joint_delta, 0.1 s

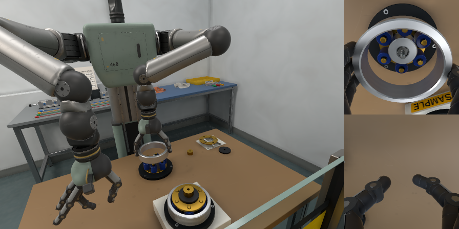R joints 102 27 -126 91 -58 10 -118, 562 -187 116, 0 1 -100, 4 -100 -1, 29, tips 0 -24 145, 23 100 131, 0 23 146, -23 101 131. L joints 90 12 -112 119 -71 -11 79, 353 20 100, 1 0 -100, 44 90 0, 120, tips 0 71 146, 23 -63 147, 0 -67 147, -23 -63 147. Torso joints 855. Base. Camera 981 -124 494, -87 34 -36, 38 92 -6

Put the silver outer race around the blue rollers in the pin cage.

R500499499500500498500501t500501500i500502498m500500500r500501499 L484498490487510485487485t500471505i500517502m500519503r500516502 B500500500
